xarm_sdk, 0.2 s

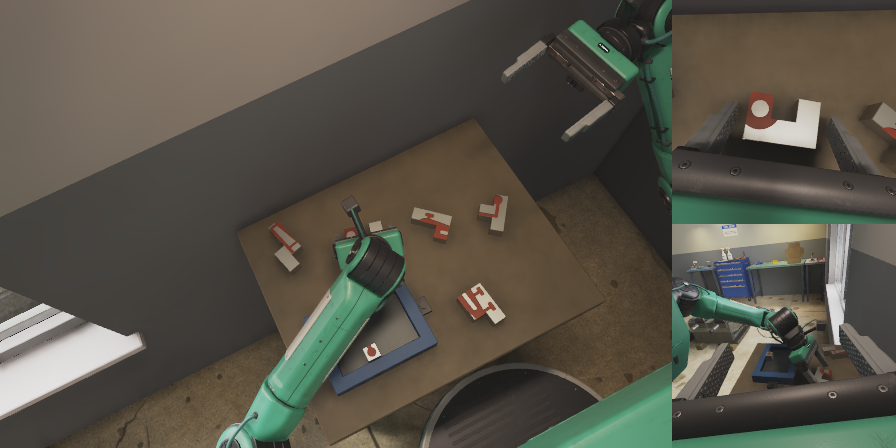R 525 -112 336, -18 98 -7, 98 19 8, 110. L 570 158 39, 55 -15 -82, -25 -97 0, 92. Camera 224 278 981, 39 -8 -92, -43 -89 -10
right.set_servo_cartesian([524.8, -112.0, 335.6, 131.3, -83.9, 149.4])
right.set_gripper_position(850)
left.set_servo_cartesian([570.3, 158.5, 39.2, 179.9, -34.5, -14.7])
left.set_gripper_position(711)

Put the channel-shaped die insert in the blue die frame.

right.set_servo_cartesian([525.0, -112.3, 335.4, 131.7, -83.8, 148.9])
left.set_servo_cartesian([570.5, 158.3, 36.1, 179.9, -34.5, -14.7])
